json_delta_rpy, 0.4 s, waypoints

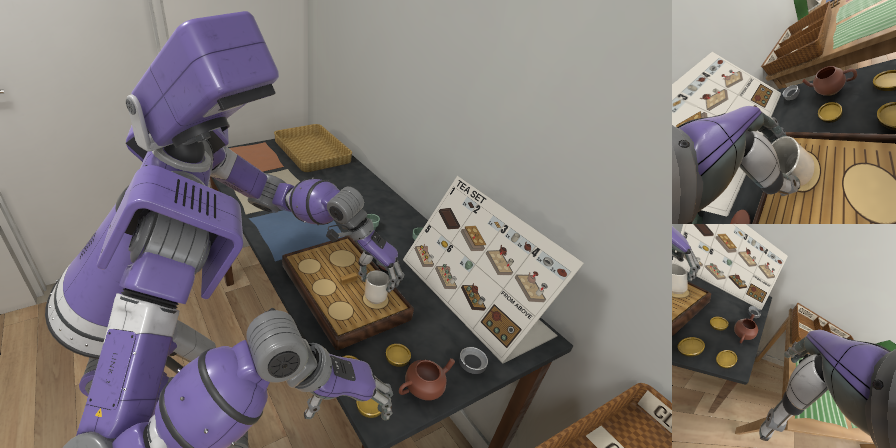R 308 -375 979, 0 0 -100, 100 0 0, 96, tips 15 -12 123, 21 106 124, 4 106 125, -13 107 122. L 489 13 864, 0 0 -100, -81 59 0, 53, tips 15 -13 124, 24 -81 125, 7 -81 125, -10 -43 56. Base. Camera 185 -762 1636, 19 79 -59, 98 -21 3

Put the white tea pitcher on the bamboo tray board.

{"left": {"position": {"x": 0.0, "y": 0.0, "z": -8.0}, "grip": 0.40, "thumb": {"thumb_x": 1.4, "thumb_y": -18.0, "thumb_z": -2.6}, "index": {"index_x": -1.0, "index_y": 8.6, "index_z": -0.9}, "middle": {"middle_x": 0.0, "middle_y": 9.8, "middle_z": -2.0}, "ring": {"ring_x": 0.0, "ring_y": 0.8, "ring_z": 0.5}}, "base": {"forward": -0.1, "left": -0.3, "turn_left": 0.0}}
